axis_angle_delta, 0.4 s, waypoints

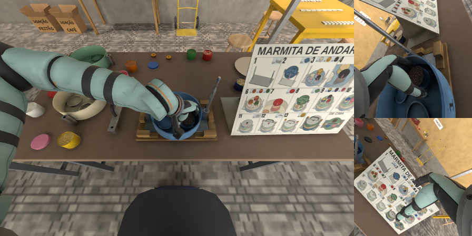R 400 -411 337, -1 0 -100, 99 17 -1, 81, tips 13 -10 103, 18 89 104, 3 90 105. L 440 -38 53, 0 0 -100, -65 76 0, 68, tips 13 1 105, 18 -79 105, 4 -80 105. Base. Head 0 43. Camera 220 -1 435, 51 0 -86, 0 -100 0

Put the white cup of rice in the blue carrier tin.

right position: 0.0 0.0 0.0; rotation: -0.73 -0.68 -0.08 0.1; thumb: 0.0 0.0 0.0; index: 0.0 0.0 0.0; middle: 0.0 0.0 0.0
left position: 0.0 0.0 15.9; gripper: 6.8; thumb: 0.0 0.0 0.0; index: 0.0 -0.1 0.0; middle: 0.0 0.0 0.0
base: 0.0 0.0 0.0
